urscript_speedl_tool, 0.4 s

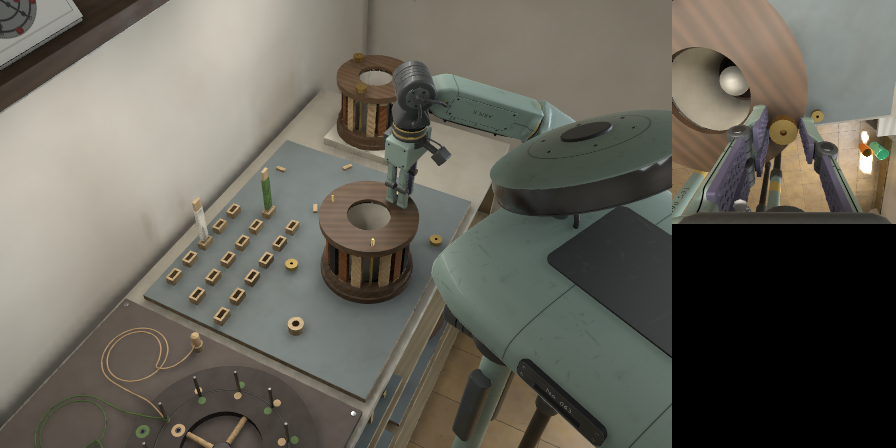R 133 853 918, 0 100 0, 59 0 81, 32. Base. Camera 1916, 0 72 70, 100 0 0

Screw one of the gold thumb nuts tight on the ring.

speedl(in_tool([0.000, 0.000, 0.000, 0.00, 0.00, -0.85]), a=5)
rq_move(187)
set_base([0.000, 0.000, 0.000])
